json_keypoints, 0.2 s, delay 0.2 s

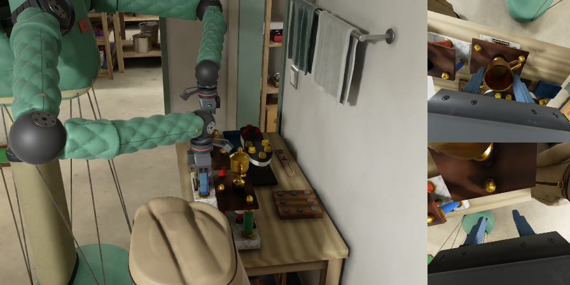R 562 -432 213, 0 0 -100, 9 -100 0, 59. L 587 -179 290, -1 0 -100, -9 100 0, 59. Base. Camera 549 -1619 980, 4 88 -46, 100 -4 0
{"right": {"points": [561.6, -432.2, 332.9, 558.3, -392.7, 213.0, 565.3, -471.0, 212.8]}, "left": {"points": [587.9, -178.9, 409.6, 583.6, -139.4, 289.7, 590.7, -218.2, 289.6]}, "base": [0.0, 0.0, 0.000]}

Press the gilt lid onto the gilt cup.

{"right": {"points": [561.7, -432.2, 333.0, 558.4, -392.7, 213.1, 565.4, -470.9, 212.8]}, "left": {"points": [588.1, -179.6, 409.1, 611.9, -154.2, 289.2, 563.0, -203.2, 289.1]}, "base": [0.1, 0.0, 0.000]}
